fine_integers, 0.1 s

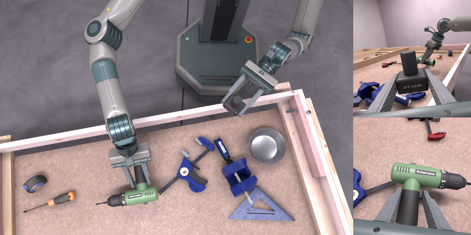R 870 -366 72, 56 15 -81, 21 -98 -4, 47. L 609 -48 165, 76 -64 -8, -64 -77 0, 62. Camera 909 -225 1050, -28 -2 -96, -3 100 -1
86963,-36587,7234,-28833,-2954,-9187,4741,60902,-4793,16545,19021,-6918,17474,6182

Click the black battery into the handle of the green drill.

85800,-35502,10980,-27671,-3869,-11016,3778,60851,-4794,16580,19021,-6911,17489,5209
